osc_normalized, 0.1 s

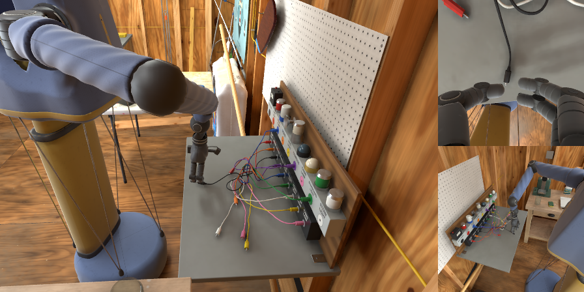R 552 -55 51, -4 1 -100, 12 -99 -1, 21, tips 0 -23 159, 15 21 160, -15 21 160. Base. Camera 875 -969 837, -21 81 -54, 97 26 1

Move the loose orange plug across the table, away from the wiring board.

[0.116, -0.077, 0.044, -0.005, -0.005, -0.229, 0.71, 0.000, 0.000, 0.000, 0.000, 0.000, 0.000, 0.000, 0.000, 0.000, 0.000, 0.000, 0.000]
